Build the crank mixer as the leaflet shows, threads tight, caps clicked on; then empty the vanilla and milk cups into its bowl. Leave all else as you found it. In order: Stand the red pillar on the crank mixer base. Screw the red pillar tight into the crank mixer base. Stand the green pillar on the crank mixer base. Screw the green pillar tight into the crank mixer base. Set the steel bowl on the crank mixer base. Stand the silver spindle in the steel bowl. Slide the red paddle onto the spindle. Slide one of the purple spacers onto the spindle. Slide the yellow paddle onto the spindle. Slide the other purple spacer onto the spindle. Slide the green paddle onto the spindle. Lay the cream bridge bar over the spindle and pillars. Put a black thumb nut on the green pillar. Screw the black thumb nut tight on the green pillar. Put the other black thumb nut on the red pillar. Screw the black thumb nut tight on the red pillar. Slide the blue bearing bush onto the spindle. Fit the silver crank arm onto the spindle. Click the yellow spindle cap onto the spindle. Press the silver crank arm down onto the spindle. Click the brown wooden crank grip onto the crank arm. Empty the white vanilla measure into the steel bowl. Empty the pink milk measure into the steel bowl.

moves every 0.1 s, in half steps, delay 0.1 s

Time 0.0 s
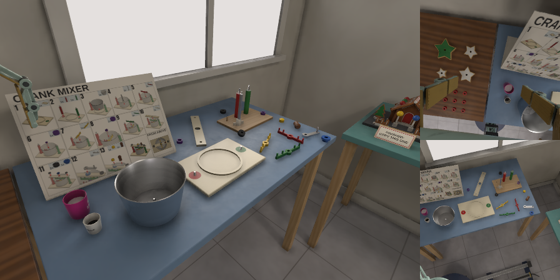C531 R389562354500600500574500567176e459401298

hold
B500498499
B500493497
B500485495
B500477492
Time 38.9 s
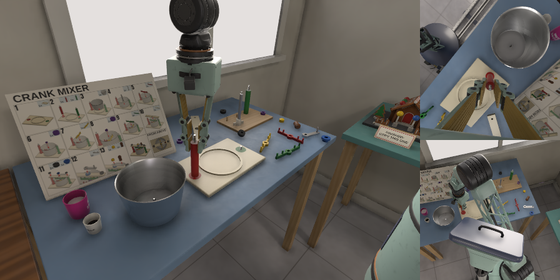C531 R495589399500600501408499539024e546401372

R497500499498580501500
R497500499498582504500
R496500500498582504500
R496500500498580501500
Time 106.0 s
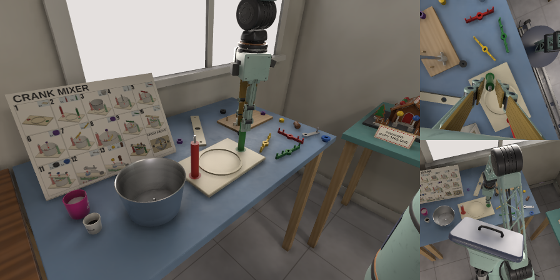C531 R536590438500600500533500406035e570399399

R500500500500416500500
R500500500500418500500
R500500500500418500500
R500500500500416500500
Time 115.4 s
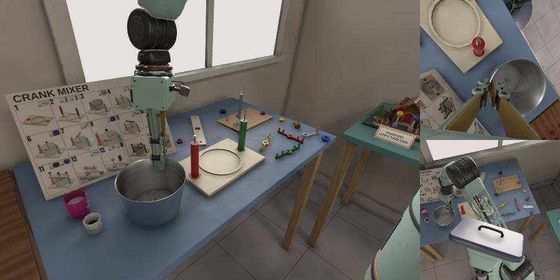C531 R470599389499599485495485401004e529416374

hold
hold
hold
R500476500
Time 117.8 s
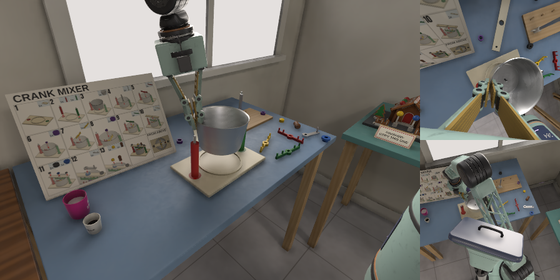C531 R495583414519598504596481521004e542406376

R502546499
R502524499
R500512500
R500504500
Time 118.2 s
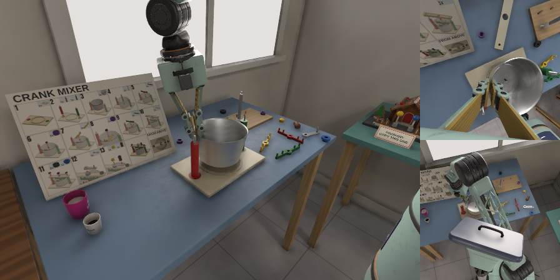C531 R495590414518598504596481521004e538410378

hold
R500500500501498497500
hold
R500498500501500497500
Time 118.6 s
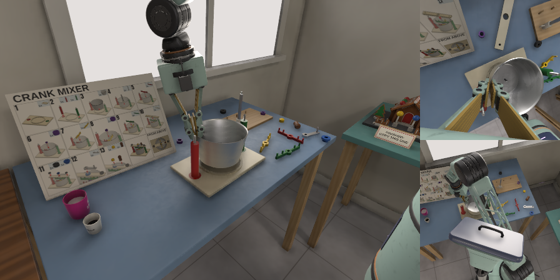C531 R495591414518598504596481522004e538410378

hold
hold
R503500498503500498500
R504502495
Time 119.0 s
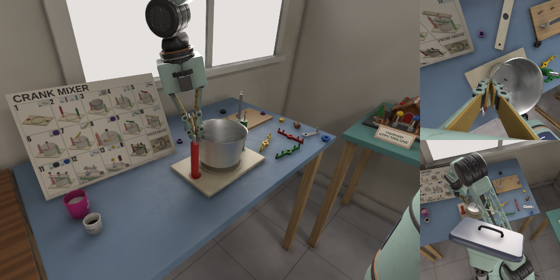C531 R495591414519598504596481521004e538410378

R504506495
R502508496
R502506499
hold
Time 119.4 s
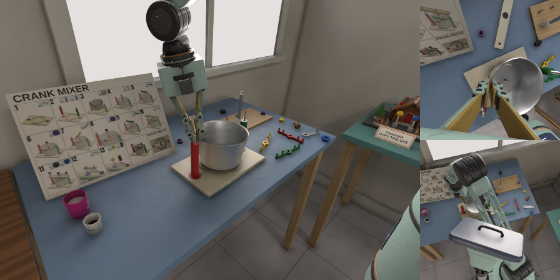C531 R495592413519598505596480521004e537411378

hold
hold
hold
R500500500502500499500
R500502500
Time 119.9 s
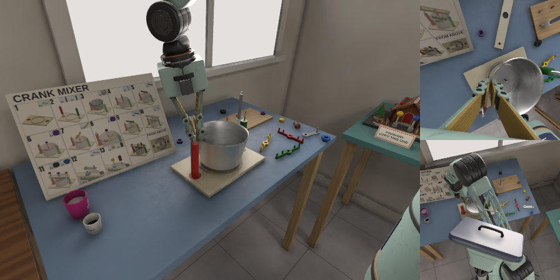C531 R496593413519598506596480521004e537411378

R500504500
R500506500
R500506500
R500506500
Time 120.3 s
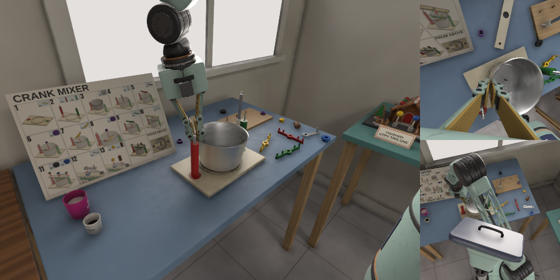C531 R496594413519598506596481521004e536412378

R502506499
R502504499
hold
hold
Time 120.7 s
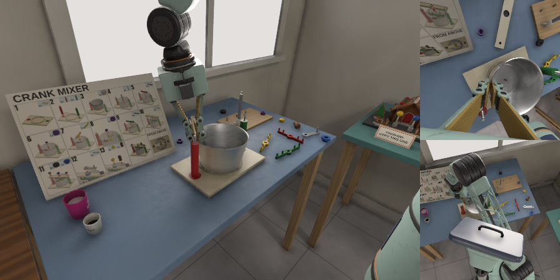C531 R496595413519598506596480521004e535412379

R499502498501500502524
hold
R500502500500500500500
hold
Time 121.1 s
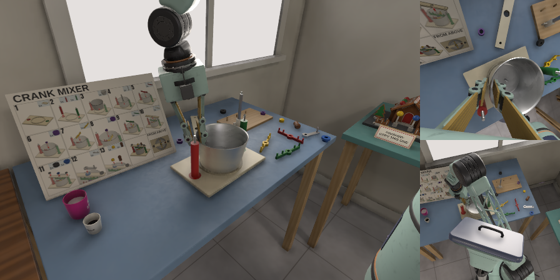C531 R496595413518598506596481521026e536412378

hold
hold
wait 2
R500474500
R500448500
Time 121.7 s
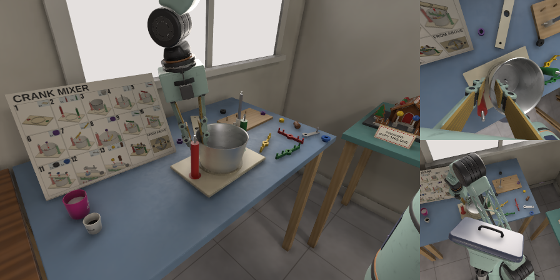C531 R496594413519598506596481521030e536411378

R504428507
R509426518498498501510
R526426545496496500500
R541430571494494502500
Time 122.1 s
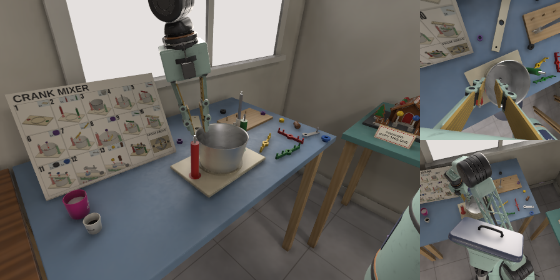C531 R498578417517598506596482523034e547402376

R551442594493492504500
R559452603493492504500
R562462608494490506500
R563472609496490505500
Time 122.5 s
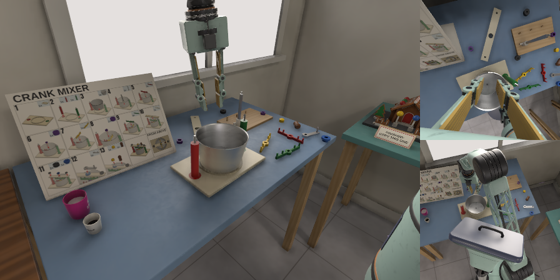C531 R508568435513599501595487529040e558398383

R564476607499490506500
R561480610499490506500
R564486611500490504500
R564490611502488506500
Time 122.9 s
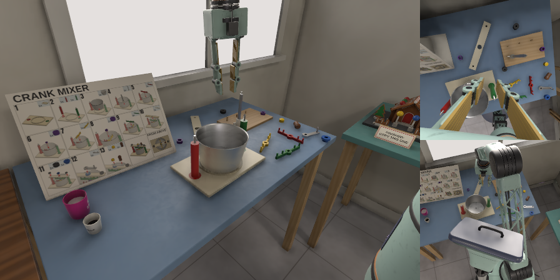C531 R523563462507600498593494537040e573397398

R563496609503488508500
R563502609504490507500
R553514594503492505500
R543520575504494502500
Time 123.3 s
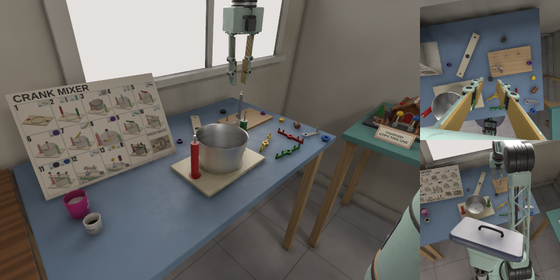C531 R536563484501600498590500545040e583400410

R527526549506496501500
R513526525
R505520508
R501514502
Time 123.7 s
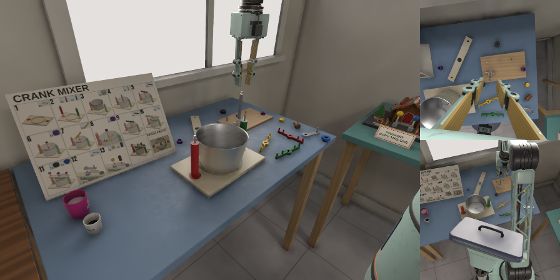C531 R540568491500600499589500546040e584404416

hold
R499502498
hold
hold
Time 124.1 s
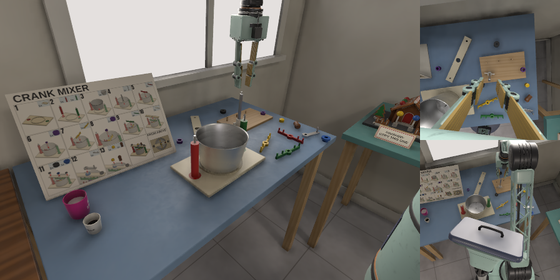C531 R540568491500600500589500546040e584404416

R498526501
R496552500
R496568500
R498558501
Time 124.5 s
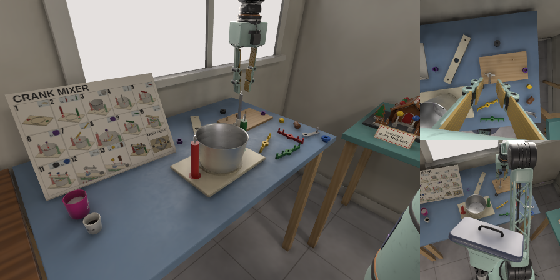C531 R540577491501600500589499546040e581408420

R500540500
R500524500
hold
R500502500
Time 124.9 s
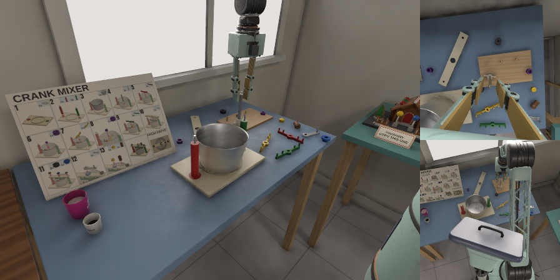C531 R540583491501600500589499546040e579411423

hold
R500500500500500500460
hold
R500502500
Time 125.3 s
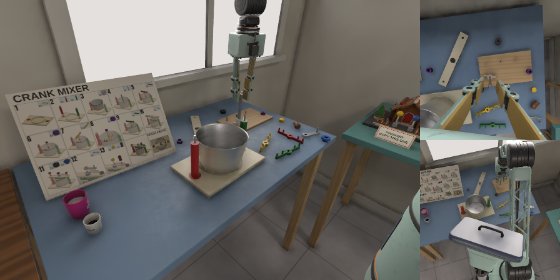C531 R540583491501600500589499546027e579411423

hold
hold
hold
hold
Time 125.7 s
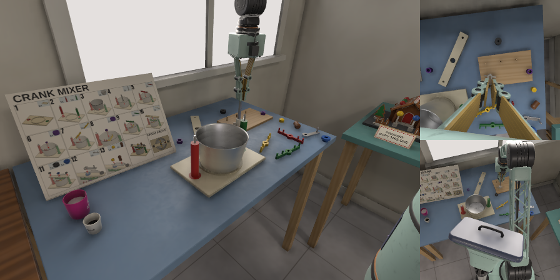C531 R540584491500600500589499546007e579411423

hold
R500476500
R499452498500498500500
R497434488500492500500
R492432477500484500500
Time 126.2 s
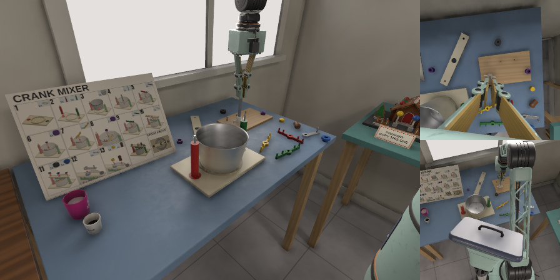C531 R539577491500600500588500547007e581407418

R484432449497462499500
R476434425497440499500
R469444411499428498500
R468452402497424499500
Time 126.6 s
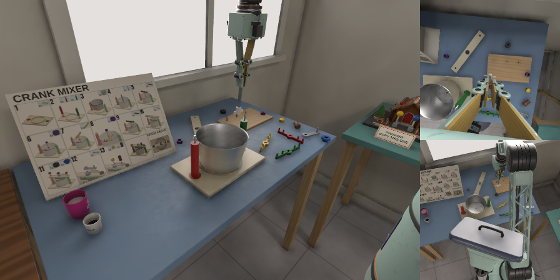C531 R536565481500600501573500569007e583399408

R466462398496424498500
R467466397494424499500
R465474397496424500500
R465478394496424500500
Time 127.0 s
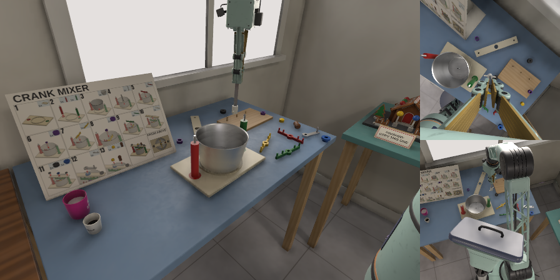C531 R529556460501600502525498597007e583390392

R464486392496424500500
R464494392494424499500
R466506396494426499500
R468518402496430500500
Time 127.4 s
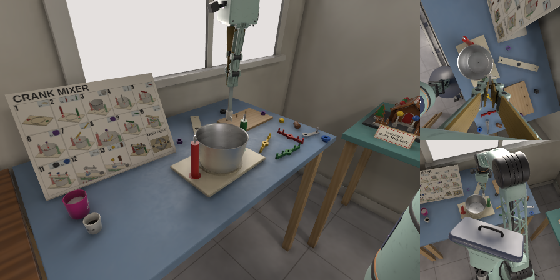C531 R522552437501600502469498595007e581384378

R474536419494444502500
R481550441494460502500
R488568470496478500500
R495574489
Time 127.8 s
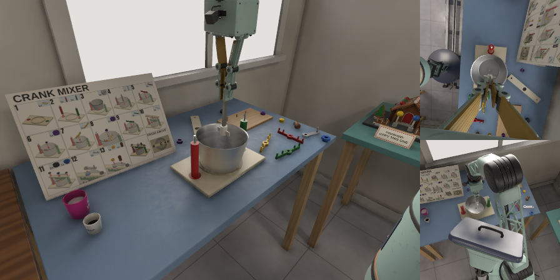C531 R516559420501600501433500574007e576384372

R500564500
R503544501
R502524499
R499512498
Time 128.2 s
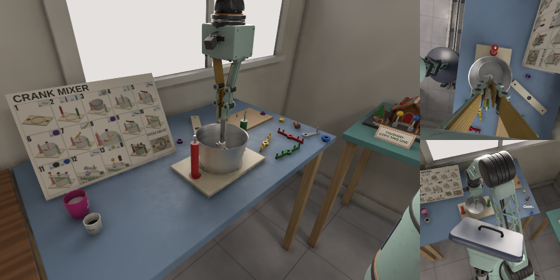C531 R516572419501600500430501572007e568390378

R500504500
R500502500
hold
hold
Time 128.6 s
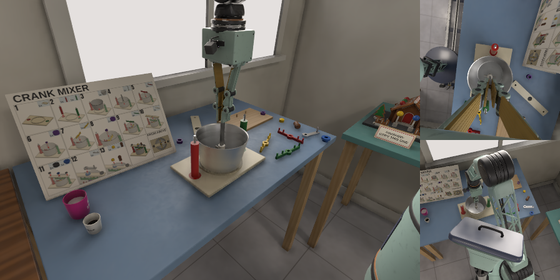C531 R516574419501600500430501572007e567391379

R500500500
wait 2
R500504500
R499508498
R499510498
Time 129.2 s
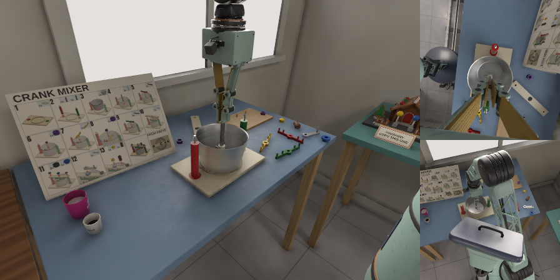C531 R516575418501600500430501572007e566392379

R499510498
R500510500
R500512500
R500510500
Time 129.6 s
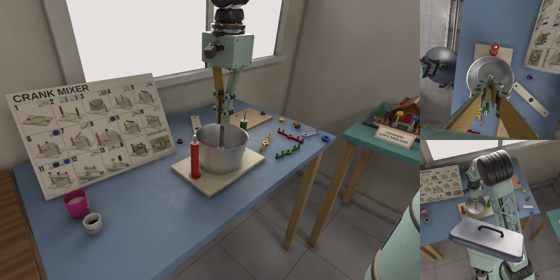C531 R516577418501600500430501572007e565393380

R500510500500502500500
R500510500
R500510500
R500510500
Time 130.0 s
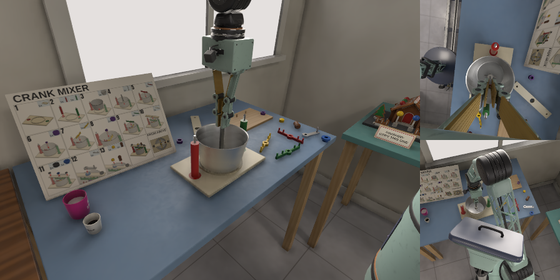C531 R516580418501600500431500573007e563394381

R500510500
R500510500
R500508500
R500506500
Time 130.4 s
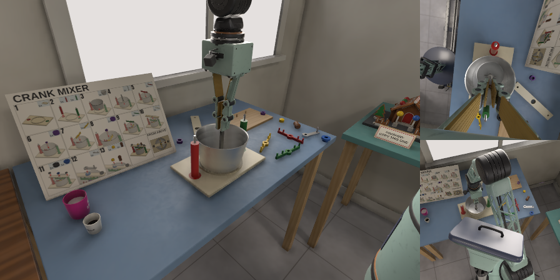C531 R516582418501600500431501572007e562395382

hold
hold
R500500500
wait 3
R500500500500500500511
hold
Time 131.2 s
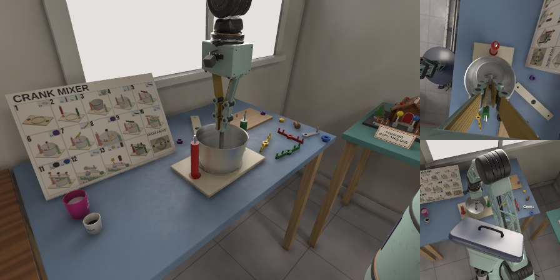C531 R516582418501600500431500572009e562395382

hold
hold
hold
hold
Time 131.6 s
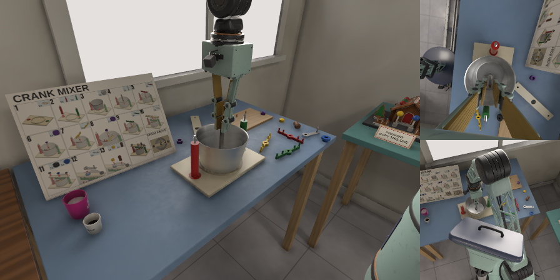C531 R516582418501600500431501572018e562395382

R500478500
R500456500
R502442499
R505444504
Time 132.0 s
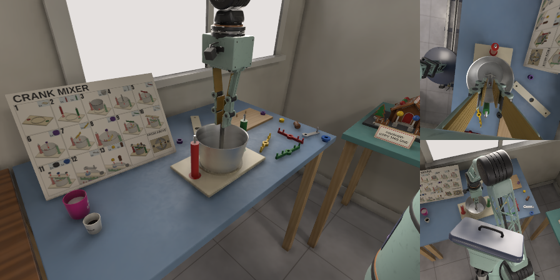C531 R516576418500600500431500572018e565393380

R521456515500506500500
R543468527500514500539
R567484545498530501500
R586494556499546498500
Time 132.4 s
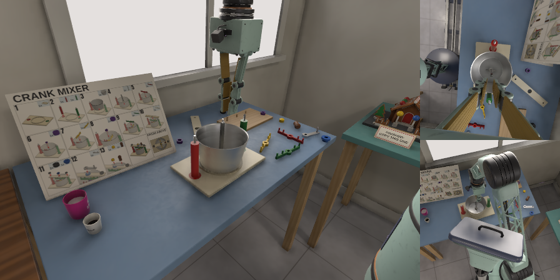C531 R524567424500600500440500580028e576387378

R599504565499554498500
R599512565501558497500
R599518565502560496500
R596522564502558496500
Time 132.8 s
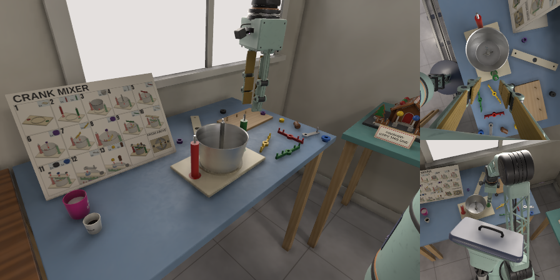C531 R545569437499600499478501598057e587386387

R598528563502558496500
R598532563502560496500
R595538563502560496500
R594540561502558496500
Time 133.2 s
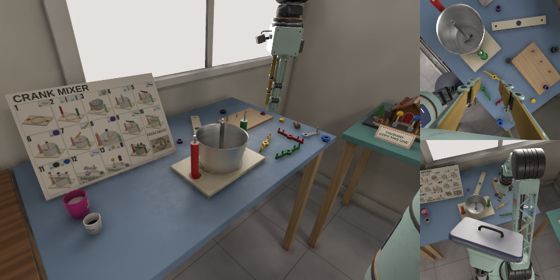C531 R566575451498600498521502598057e596389400

R592546558504558495500
R589556557503560493500
R582566554503558493500
R572572549502554496500
